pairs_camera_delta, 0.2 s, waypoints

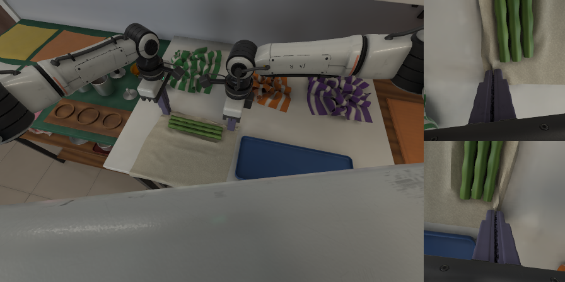R 67 -51 613, 0 48 88, 24 -85 46, 2. L -163 -111 647, 0 47 88, -24 86 -46, 2. Base. Head -6 62. Camera 1326, 0 -47 -88

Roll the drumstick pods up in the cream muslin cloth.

R: position x=+4 y=-13 z=+8 rotation rx=+0.1 ry=+0.0 rz=+0.0 grip=-1 | L: position x=+3 y=-11 z=+7 rotation rx=+0.2 ry=+0.0 rz=+0.0 grip=-2 | base forward=+0 left=+0 turn_left=+0.0 | head pan=+0.0 tilt=-0.1
